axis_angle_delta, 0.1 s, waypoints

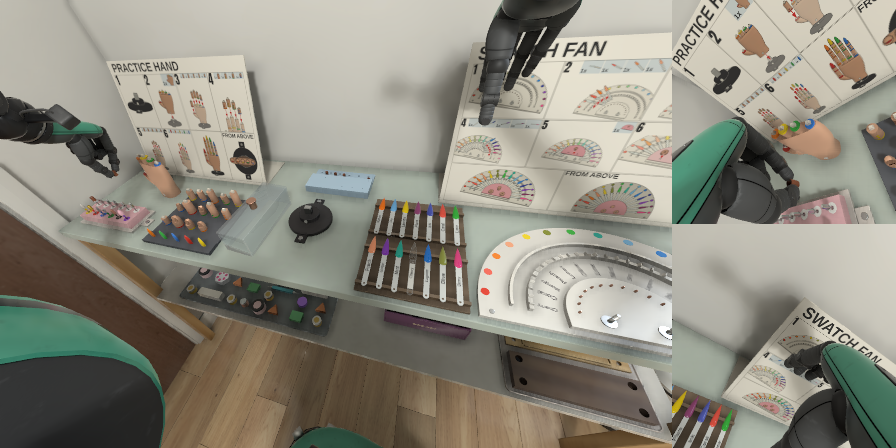R 602 4 257, 0 0 -100, 100 0 0, 96, tips 15 -12 123, 21 106 124, 4 106 125, -13 107 122, -28 104 102. L 398 709 144, 1 18 -98, -92 -38 -8, 0, tips 15 -37 124, 16 -56 125, 7 -44 70, -10 -41 62, -21 -40 56. Camera 182 37 403, 61 35 -71, 40 -91 -10

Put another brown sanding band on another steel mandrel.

right position: 0.0 0.0 0.0; rotation: -0.06 0.04 -1.00 0.5
left position: -0.6 3.6 -0.1; rotation: 0.56 -0.19 -0.81 1.1; thumb: 0.0 -0.3 -0.1; index: 0.0 0.3 -0.1; middle: 0.0 0.0 0.1; ring: 0.0 0.1 0.0; little: 0.0 0.0 0.0
